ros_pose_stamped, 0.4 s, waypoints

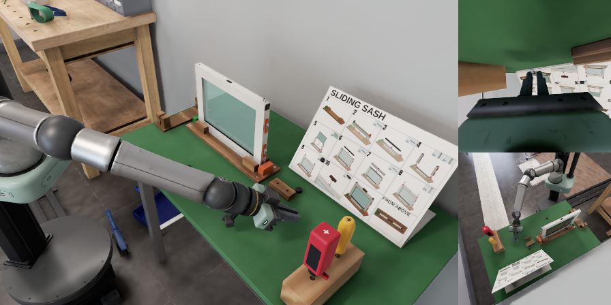R 893 -88 45, 82 28 -50, -32 95 0, 9. Base. Camera 834 -701 742, -14 76 -63, 98 18 0
pose: {position: {x: 0.8929, y: -0.0878, z: 0.0448}, orientation: {x: -0.144, y: 0.854, z: 0.080, w: 0.493}}
gripper: {position: 0.0088}
base: {forward: 0.0000, left: 0.0000, turn_left: 0.000}

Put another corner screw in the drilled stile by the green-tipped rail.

pose: {position: {x: 0.7506, y: -0.0715, z: 0.0450}, orientation: {x: -0.145, y: 0.855, z: 0.082, w: 0.492}}
gripper: {position: 0.0058}
base: {forward: -0.0001, left: 0.0000, turn_left: 0.000}
